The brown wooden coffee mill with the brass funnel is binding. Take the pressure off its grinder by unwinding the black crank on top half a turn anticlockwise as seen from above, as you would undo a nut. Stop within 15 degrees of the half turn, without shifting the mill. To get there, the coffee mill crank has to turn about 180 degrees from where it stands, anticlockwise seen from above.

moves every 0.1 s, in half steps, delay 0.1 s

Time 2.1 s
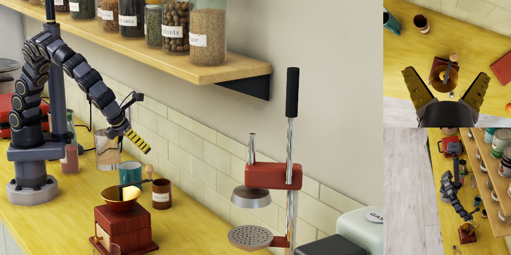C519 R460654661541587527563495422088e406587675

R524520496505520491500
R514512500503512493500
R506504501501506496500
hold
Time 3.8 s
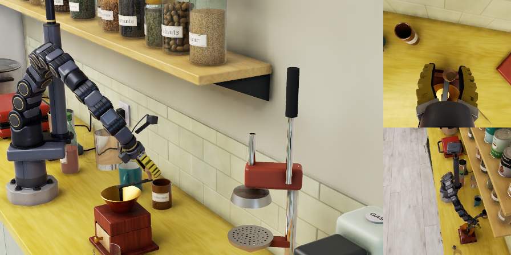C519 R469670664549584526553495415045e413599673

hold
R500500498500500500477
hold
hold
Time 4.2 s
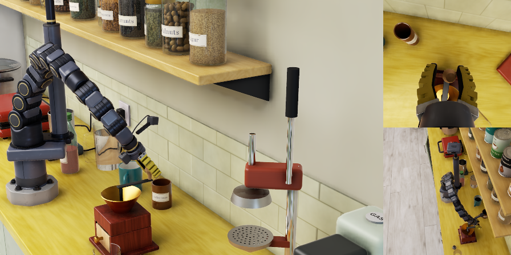C519 R470671663549584525553495415026e413599673

hold
R498498502
hold
hold
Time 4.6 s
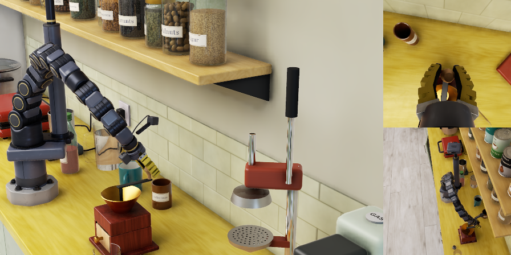C519 R470671663549584525553495415025e413599673

hold
R495500505500494502500
R492500511498488502500
R485500519497478505500
R478498526497468507500
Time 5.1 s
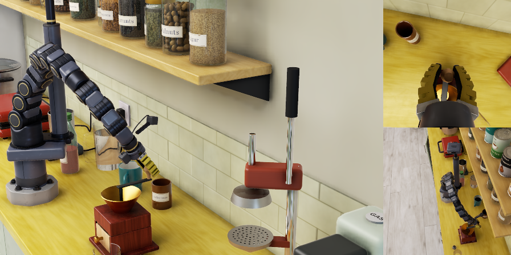C519 R469671665546584528558495419025e414598673

R476498526495464507500
R474500525495464507500
R471500521495464507500
R471500519495464505500
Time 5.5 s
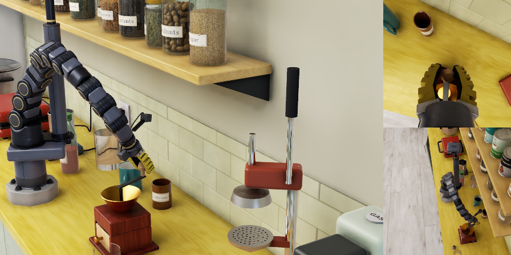C519 R463671670533588535578496437025e415597674

R470500515493464505500
R470500513493466505500
R467500509492464503500
R467500507494464503500e495496505
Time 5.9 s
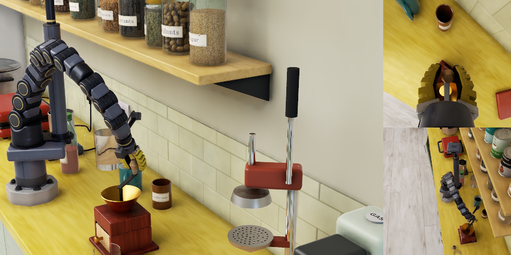C519 R457671673521590538591497458025e416595676

R468500505494464503500e494496503
R468500503492464503500e497494507
R467500499492464503500e497492507
R469500497492466501500
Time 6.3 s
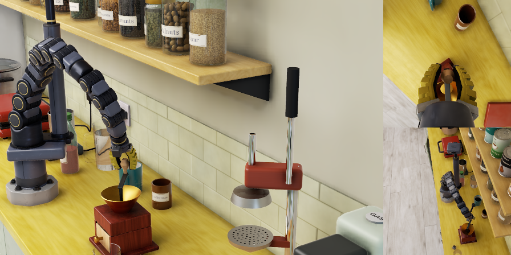C519 R450671675508593537599498485025e415594677

R469500495492466501500
R468500493492464501500
R470500489494464499500
R470500489494464499500
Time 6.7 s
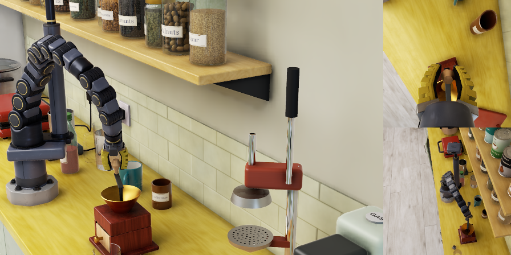C519 R444671674497595532599499512025e414592678

R471498486494464499500
R473498484494464499500
R475498482493464497500
R476500479493464495500
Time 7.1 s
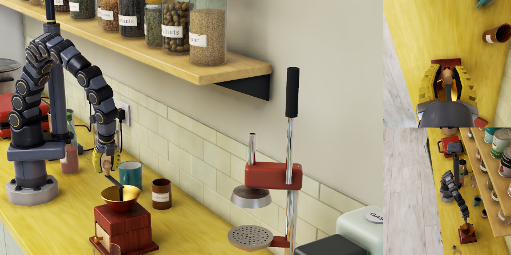C519 R437671670489596525591499542025e412590679

R480500479493464495500
R482500477493464497500
R482498475493466495500
R484500474493466495500
